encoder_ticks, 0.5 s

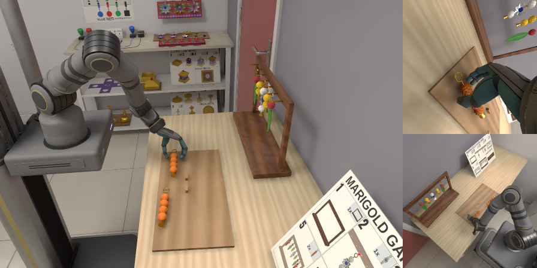R joints 33 50 47 137 51 -61 -68, 407 22 24, -1 -35 -94, 100 -3 0, 40, tips 12 13 104, 18 65 105, 3 66 105. Torso joints 587. Base. Camera 449 -884 703, 6 84 -55, 100 -8 -2
2423,2614,2585,3611,2627,1351,1274,40,12,13,104,18,65,105,3,66,105,587,0,0,2048

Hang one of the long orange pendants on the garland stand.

2422,2615,2583,3610,2626,1351,1275,28,13,16,104,18,63,105,3,64,105,587,0,0,2048
